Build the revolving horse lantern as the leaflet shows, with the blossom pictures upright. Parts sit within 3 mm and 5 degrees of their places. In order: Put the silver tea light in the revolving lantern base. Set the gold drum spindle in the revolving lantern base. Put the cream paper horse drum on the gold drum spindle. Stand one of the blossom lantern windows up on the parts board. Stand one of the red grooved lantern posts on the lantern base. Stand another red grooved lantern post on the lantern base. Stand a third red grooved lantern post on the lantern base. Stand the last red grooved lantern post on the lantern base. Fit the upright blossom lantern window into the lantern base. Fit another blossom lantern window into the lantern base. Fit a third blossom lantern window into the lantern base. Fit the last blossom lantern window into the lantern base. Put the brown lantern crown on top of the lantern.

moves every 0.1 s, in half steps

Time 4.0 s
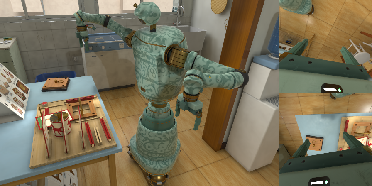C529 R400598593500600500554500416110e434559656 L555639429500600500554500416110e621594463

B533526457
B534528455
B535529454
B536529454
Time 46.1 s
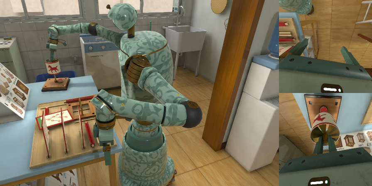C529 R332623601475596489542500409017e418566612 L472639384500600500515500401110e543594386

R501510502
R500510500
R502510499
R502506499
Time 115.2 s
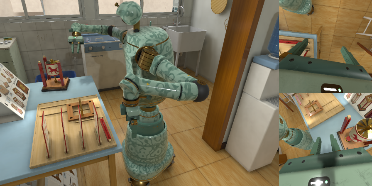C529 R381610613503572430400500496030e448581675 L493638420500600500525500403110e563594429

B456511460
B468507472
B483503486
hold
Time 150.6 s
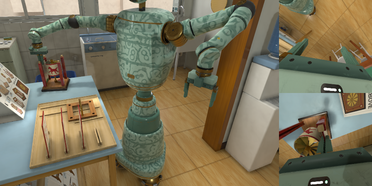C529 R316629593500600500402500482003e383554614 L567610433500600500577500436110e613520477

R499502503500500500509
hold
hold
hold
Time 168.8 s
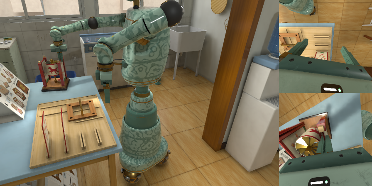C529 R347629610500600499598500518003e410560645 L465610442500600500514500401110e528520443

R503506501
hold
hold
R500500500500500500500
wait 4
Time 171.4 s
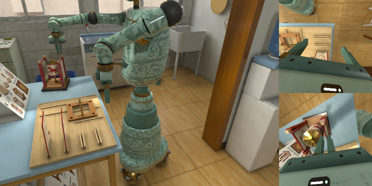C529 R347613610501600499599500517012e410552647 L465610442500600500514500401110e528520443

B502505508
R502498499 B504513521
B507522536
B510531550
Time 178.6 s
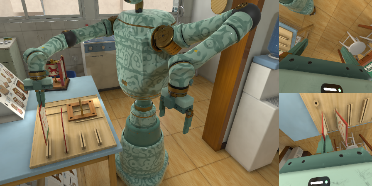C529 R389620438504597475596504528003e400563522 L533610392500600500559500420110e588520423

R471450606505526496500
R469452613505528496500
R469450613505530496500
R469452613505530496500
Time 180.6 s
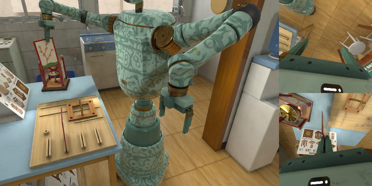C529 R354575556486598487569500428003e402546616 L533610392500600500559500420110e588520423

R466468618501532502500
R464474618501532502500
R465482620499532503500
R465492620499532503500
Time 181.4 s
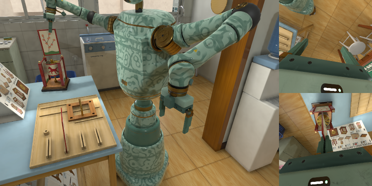C529 R339571604479597492530499405003e414549628 L533610392500600500559500420110e588520423

R474508590499524504500
R480506569501520504500
R485506551501514502500
R492510528
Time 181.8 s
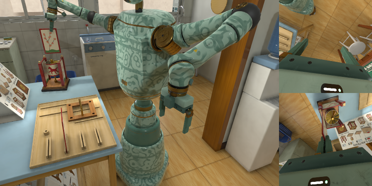C529 R335572617476597494518499402003e414549629 L533610392500600500559500420110e588520423

R497516511
R501514502500502500500
R500508500
hold
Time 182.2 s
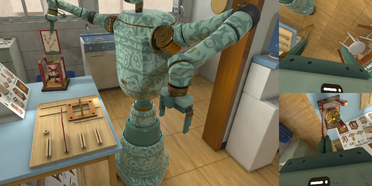C529 R335575618476597495517499402003e415549629 L533610392500600500559500420110e588520423

R500502500
hold
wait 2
R500498500
R498498501
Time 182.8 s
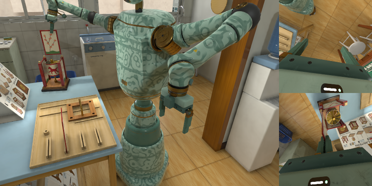C529 R335575618476597495517499402003e415549629 L533610392500600500559500420110e588520423

R494500502
R495500504
R495502504
R495502504
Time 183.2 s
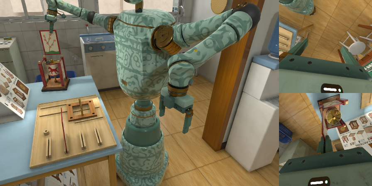C529 R334576619476597495518499402003e414549629 L533610392500600500559500420110e588520423

R496502501500502500500
R498504501
R500508500
R501510502
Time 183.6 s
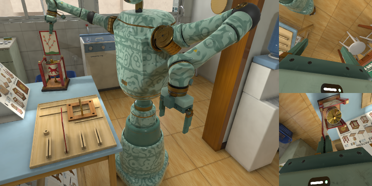C529 R333577619476597495517499401003e414549629 L533610392500600500559500420110e588520423

R501510502
R500510500
R500510500
R502510499
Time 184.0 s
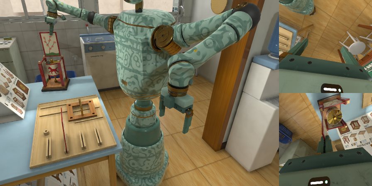C529 R333579619476597495517499401003e415550629 L533610392500600500559500420110e588520423

R502510499
R500510500
R500510500
R500510500
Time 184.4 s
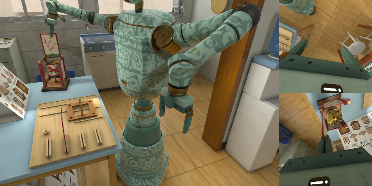C529 R333582619476597495517499401003e415550630 L533610392500600500559500420110e588520423

R500510500
R502510499
R502506499
R501502502
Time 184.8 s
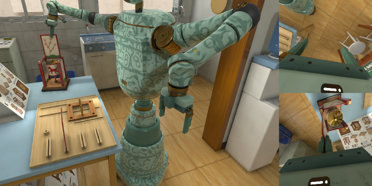C529 R333583619476597495517499401003e416550630 L533610392500600500559500420110e588520423

hold
hold
hold
R502524499
R502552499
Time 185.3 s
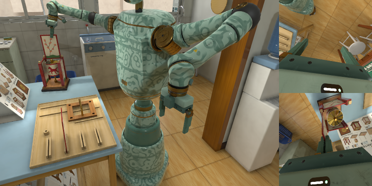C529 R333585619476597495517499401003e416550630 L533610392500600500559500420110e588520423

R502574499501500502500
R502582499
R503586501
R503584501
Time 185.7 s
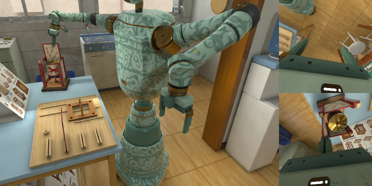C529 R333602619476597496517500401003e419552632 L533610392500600500559500420110e588520423

R502584499
R502584499
R502574499
R503562501
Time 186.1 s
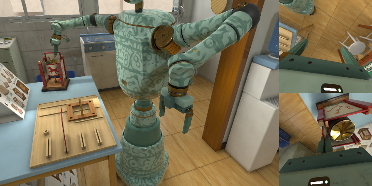C529 R334620619476597495516499401003e418553631 L533610392500600500559500420110e588520423

R502546499501500502500
R500534500
R500524500
R500516500
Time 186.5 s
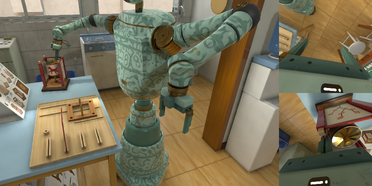C529 R334628619475597496516500401003e417553630 L533610392500600500559500420110e588520423

R503508501
hold
hold
R500502500
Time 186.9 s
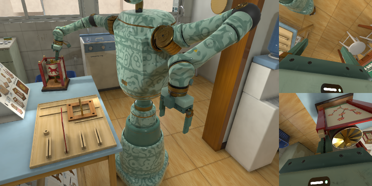C529 R334629619474597496516500401003e417553631 L533610392500600500559500420110e588520423

R500502500499500498510
R500502500500500500509
hold
R502500499500500500500
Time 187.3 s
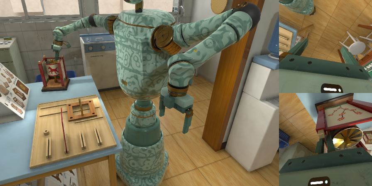C529 R334629619475597496517500401012e417553630 L533610392500600500559500420110e588520423

hold
hold
hold
R500466500
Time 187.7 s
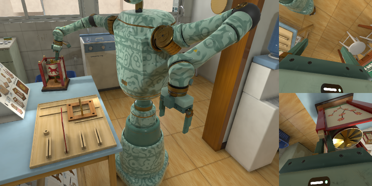C529 R334629619475597496516500401012e417553630 L533610392500600500559500420110e588520423

R500436500
R501422502
R500422500e511500507
R498422501e506500506
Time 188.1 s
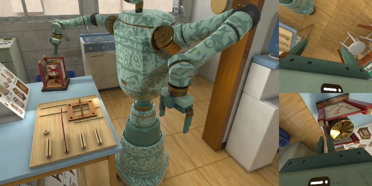C529 R334614619475597495517500401012e420552632 L533610392500600500559500420110e588520423

R498428501e503498503
R500454500e501496502
R502482499e498498501
Re498500501
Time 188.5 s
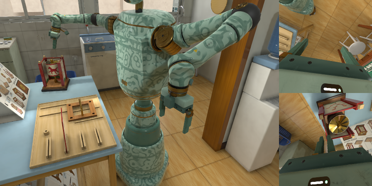C529 R334604619475597495517500401012e420552633 L533610392500600500559500420110e588520423

hold
hold
hold
R496498495500498500500
R491498484500496500500
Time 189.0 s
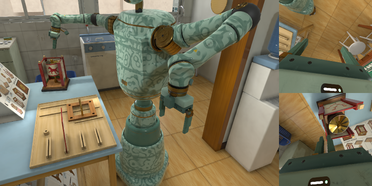C529 R334604618475597495517500401012e420552632 L533610392500600500559500420110e588520423

R485498465502490499500
R476496445504486499500
R469494424504480499500
R467492403504476499500
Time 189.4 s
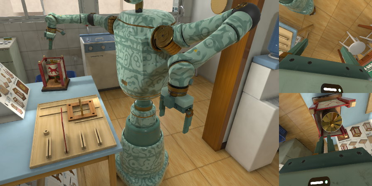C529 R329604607476597495527501404012e413552628 L533610392500600500559500420110e588520423

R465492383506470498500
R465492364506466498500
R472492345505462496500
R480492330505460496500e433490408
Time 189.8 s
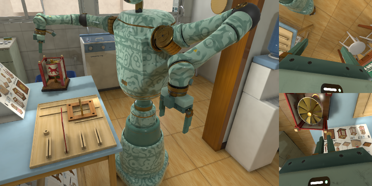C529 R322602580480598493549504413012e400551614 L533610392500600500559500420110e588520423

R491492314508456498500e438486398
R507494303508454499500
R523496295508452498500
R541498292507450496500
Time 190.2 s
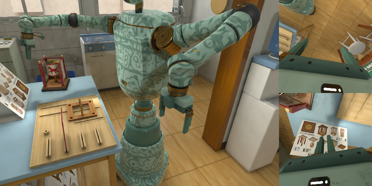C529 R324601539484598493575507434012e388549590 L533610392500600500559500420110e588520423

R559500290508448498500
R579502292508448498500
R596504300508450498500
R612504311506450498500e512506366
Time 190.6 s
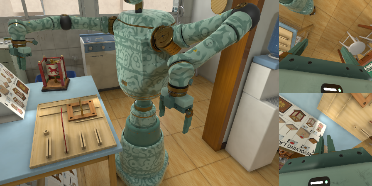C529 R340602495489599494594508467012e385547561 L533610392500600500559500420110e588520423

R623504326506452498500e524510371
R633506344505454496500
R637508362505456496500
R636504379506458498500
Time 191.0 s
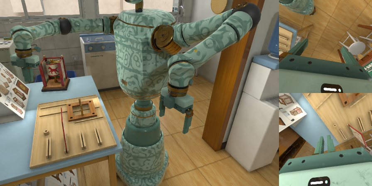C529 R368604462493600496600507500012e392549535 L533610392500600500559500420110e588520422

R633504397504462499500
R626504416503466497500e548508426
R613504433503470497500e546510435
R596502446504476499500e544506448
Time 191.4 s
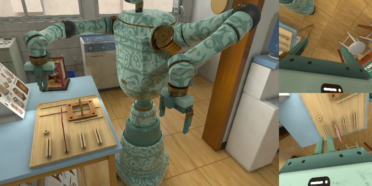C529 R394605444495600498596505526012e402550518 L533610392500600500559500420110e588520423

R580502460502480499500
R562502472502484499500
R541500485499490498500
R521498493499496498500
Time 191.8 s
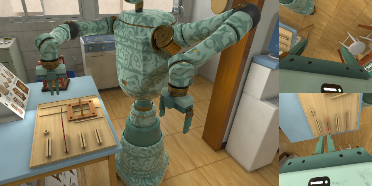C529 R408605437496600499593504537012e409550511 L533610392500600500559500420110e588520423

R506500498
hold
hold
hold
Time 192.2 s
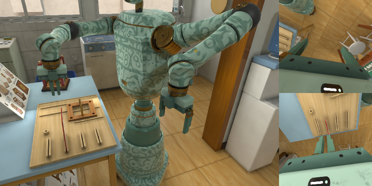C529 R409605437496600499593504537012e409550510 L533610392500600500559500420110e588520423

R501530502500500500514
R501560502
R501566502
R498554501
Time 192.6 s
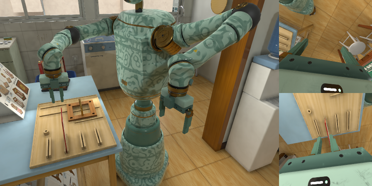C529 R409616437496600499593504537026e409556510 L533610392500600500559500420110e588520423

R498540501
R501530502
R503520501
R500512500
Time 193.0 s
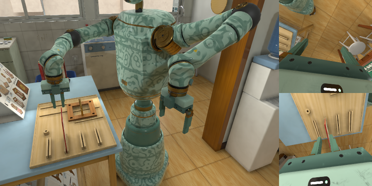C529 R409622437496600499593504537026e410560510 L533610392500600500559500420110e588520423

R500506500
hold
R501500502
hold
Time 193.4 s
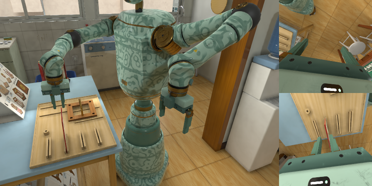C529 R409623437496600499593504537026e410560510 L533610392500600500559500420110e588520423

R500500500
R500500500
hold
hold
R506504505498500501500
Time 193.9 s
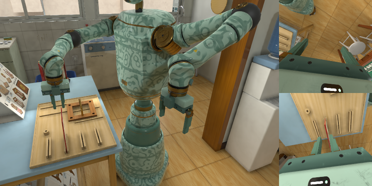C529 R409623437496600499593504537026e410560510 L533610392500600500559500420110e588520423

R510510505
R509518503
R503524501
R500532500
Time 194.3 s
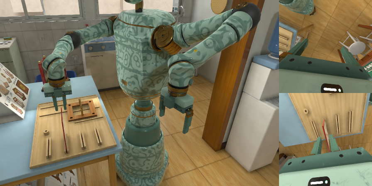C529 R410626437496600498593504537026e410563511 L533610392500600500559500420110e588520423

R498538501
R498534501
R501526502
R500514500
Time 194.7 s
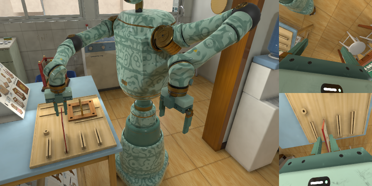C529 R410633437496600498593504537026e411567511 L533610392500600500559500420110e588520423

hold
hold
hold
R501498502500500500474
hold
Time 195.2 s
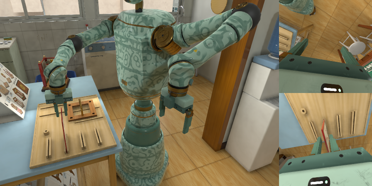C529 R410634437496600498593504537023e411567511 L533610392500600500559500420110e588520423

hold
hold
hold
hold
R500486500
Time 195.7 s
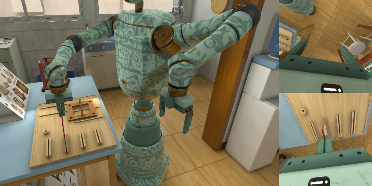C529 R410634437496600498593504537003e411567511 L533610392500600500559500420110e588520423

R500472500
R499460503
R495452510500498500500
R483448533500490500500
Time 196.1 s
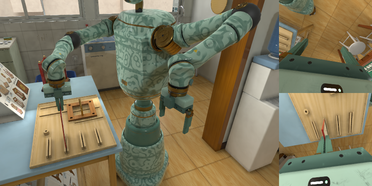C529 R409625439496600498592505539003e409563512 L533610392500600500559500420110e588520423

R470446558500484500500
R458448580502480499500
R451450595504476499500
R448452600504474499500
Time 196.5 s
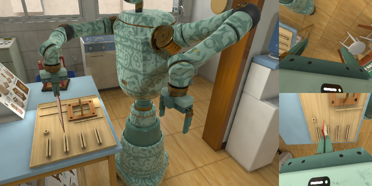C529 R400614456496600498585505553003e396555527 L533610392500600500559500420110e588520423

R448452600504474499500
R448452600504474499500
R447454603502474499500
R447456603502474499500
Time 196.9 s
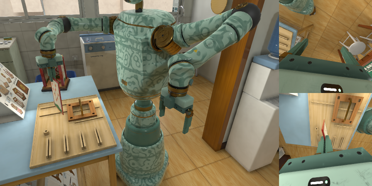C529 R389605476496600497573505568003e387548548 L533610392500600500559500420110e588520423

R447456603504474499500
R448456600504474499500
R447456603504472499500
R447458603502472499500
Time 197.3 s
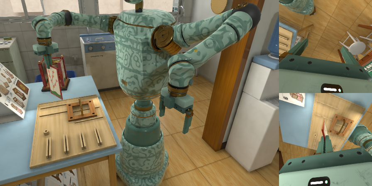C529 R377596497497600498558503581003e385542569 L533610392500600500559500420110e588520423

R445460604502474499500
R445462604502474499500
R445464604504472501500
R445464604504472501500
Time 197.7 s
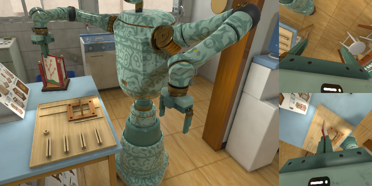C529 R365588518497600499541502591003e388538587 L533610392500600500559500420110e588520423

R445466606502472499500
R444468606502472499500
R444468606502472499500
R444470606502474499500
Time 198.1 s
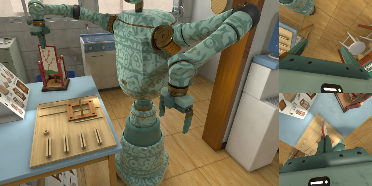C529 R354581540498600499522502597003e394536600 L533610392500600500559500420110e588520423

R444472606503474501500
R442472607504472501500
R442472607504472499500
R444476606502472499500
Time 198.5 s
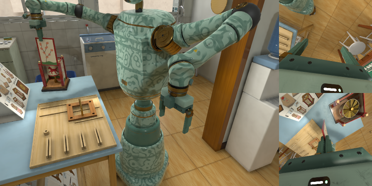C529 R342575562499600499503501600003e397536607 L533610392500600500559500420110e588520423

R445480604503472501500
R449484596503476501500
R457488581503480501500
R467492561503484501500
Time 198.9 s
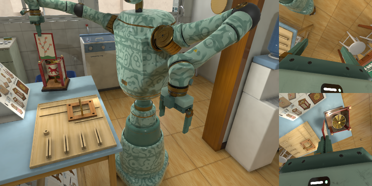C529 R332572580498600499486501599003e398534608 L533610392500600500559500420110e588520423

R477498545503488501500
R487508525
R495514510
R499512503
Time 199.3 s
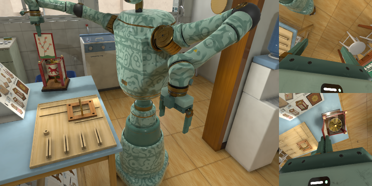C529 R329574584498600500482500598003e398534607 L533610392500600500559500420110e588520423

R500508500
hold
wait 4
R503502501
R503504503
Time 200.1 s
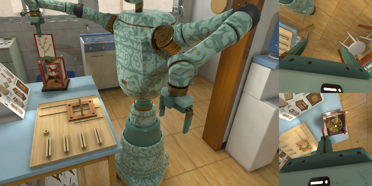C529 R329575584498600500482500598003e398535608 L533610392500600500559500420110e588520423

R501504504
R501504502
R500506500
R502510499500502500500
